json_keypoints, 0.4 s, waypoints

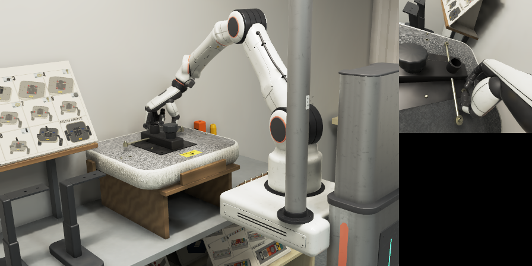R 705 -21 251, -7 3 -100, 58 81 -2, 0, tips 24 50 155, 26 81 157, 9 62 96, -14 59 86, -30 57 77. Base. Camera -692 1026 748, 72 -64 -27, -67 -74 -3
{"arm": {"points": [713.0, -23.9, 371.0, 699.0, -29.0, 251.5, 710.8, -12.6, 251.2], "thumb": [24.2, 50.1, 154.8], "index": [25.7, 81.3, 157.1], "middle": [8.7, 61.8, 95.7], "ring": [-13.9, 58.9, 85.9], "little": [-30.2, 57.0, 77.4]}, "base": [0.0, 0.0, 0.000]}

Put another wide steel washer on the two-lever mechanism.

{"arm": {"points": [712.8, -24.0, 371.8, 697.5, -31.1, 252.4, 712.0, -10.9, 251.9], "thumb": [24.2, 47.1, 154.8], "index": [24.6, 85.7, 157.5], "middle": [8.6, 61.9, 96.0], "ring": [-14.0, 58.9, 86.1], "little": [-29.7, 57.1, 76.8]}, "base": [0.1, -0.1, 0.000]}
